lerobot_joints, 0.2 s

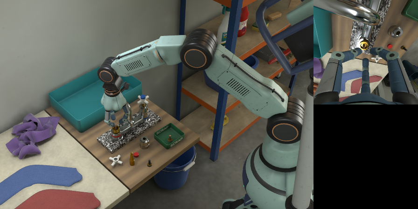R joints 5 41 73 1 57 -138, 591 -52 124, 0 0 -100, -68 73 0, 24, tips 0 -20 147, 18 10 147, -17 10 147. Torso joints 271. Base. Camera 181 983 1226, 17 -72 -68, -97 -23 0
{"j1.pos": 5.0, "j2.pos": 41.4, "j3.pos": 73.2, "j4.pos": 1.0, "j5.pos": 57.4, "j6.pos": -138.1, "grip.pos": 17, "thumb_x.pos": 0.0, "thumb_y.pos": -20.1, "thumb_z.pos": 146.8, "index_x.pos": 17.6, "index_y.pos": 9.9, "index_z.pos": 146.7, "middle_x.pos": -17.5, "middle_y.pos": 9.6, "middle_z.pos": 146.8, "t1.pos": 270.7, "forward.pos": 0.0, "left.pos": 0.0, "turn_left.pos": 0.0}

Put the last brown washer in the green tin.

{"j1.pos": 5.3, "j2.pos": 43.6, "j3.pos": 72.6, "j4.pos": 0.8, "j5.pos": 55.5, "j6.pos": -138.4, "grip.pos": 17, "thumb_x.pos": 0.0, "thumb_y.pos": -20.7, "thumb_z.pos": 146.9, "index_x.pos": 17.7, "index_y.pos": 10.0, "index_z.pos": 146.7, "middle_x.pos": -18.2, "middle_y.pos": 10.2, "middle_z.pos": 147.0, "t1.pos": 270.7, "forward.pos": -0.2, "left.pos": 0.0, "turn_left.pos": 0.0}
